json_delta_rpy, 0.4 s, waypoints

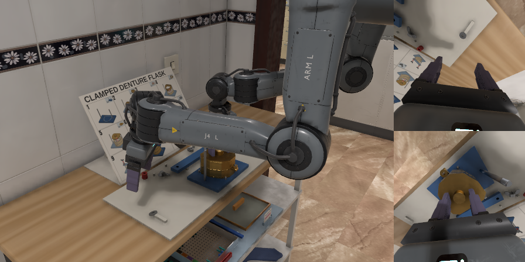R 375 -4 96, -3 1 -100, 45 89 0, 44. L 414 298 141, 24 -1 -97, -41 91 -11, 78. Base. Camera -168 791 633, 56 -70 -44, -78 -62 -1

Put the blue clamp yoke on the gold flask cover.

{"right": {"position": {"x": 2.7, "y": -20.0, "z": 52.7}, "rotation": {"roll": -0.1, "pitch": 0.0, "yaw": 0.1}}, "left": {"position": {"x": 15.8, "y": -66.1, "z": -1.3}, "rotation": {"roll": -2.2, "pitch": 3.0, "yaw": 11.2}, "grip": 0.51}, "base": {"forward": 0.2, "left": -0.5, "turn_left": 0.0}}
